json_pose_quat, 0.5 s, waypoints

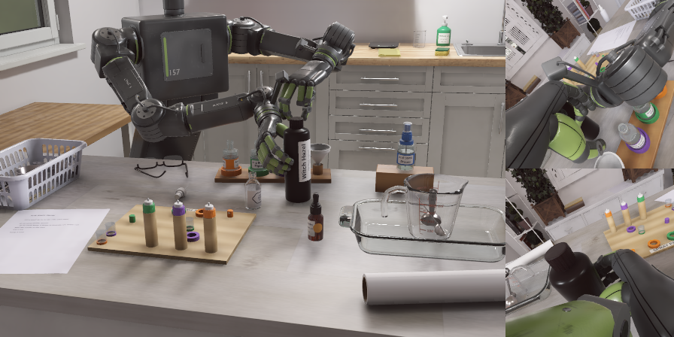R 693 -18 101, 82 28 -50, 32 -95 -1, 52, tips 15 14 124, 21 80 126, 4 82 125, -13 79 122, -28 79 109. L 579 60 166, 5 -20 -98, -23 95 -21, 46, tips 15 -16 124, 24 -77 125, 6 -78 125, -10 -41 66, -21 -39 60. Base. Camera 1732 -747 512, -81 48 -32, 52 86 -3
{"right": {"position": [0.693, -0.018, 0.101], "rotation": [0.086, -0.854, -0.138, -0.494], "gripper": 0.052, "thumb": [0.015, 0.014, 0.124], "index": [0.021, 0.080, 0.126], "middle": [0.004, 0.082, 0.125], "ring": [-0.013, 0.079, 0.122], "little": [-0.028, 0.079, 0.109]}, "left": {"position": [0.579, 0.060, 0.166], "rotation": [0.012, -0.117, 0.988, -0.104], "gripper": 0.046, "thumb": [0.015, -0.016, 0.124], "index": [0.024, -0.077, 0.125], "middle": [0.006, -0.078, 0.125], "ring": [-0.010, -0.041, 0.066], "little": [-0.021, -0.039, 0.060]}, "base": [0.000, 0.000, 0.000]}

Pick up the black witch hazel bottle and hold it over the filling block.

{"right": {"position": [0.693, -0.019, 0.121], "rotation": [0.087, -0.853, -0.142, -0.495], "gripper": 0.034, "thumb": [0.020, 0.063, 0.106], "index": [0.020, 0.051, 0.118], "middle": [0.004, 0.063, 0.121], "ring": [-0.013, 0.071, 0.120], "little": [-0.028, 0.076, 0.109]}, "left": {"thumb": [0.015, -0.017, 0.124], "little": [-0.021, -0.038, 0.060]}}
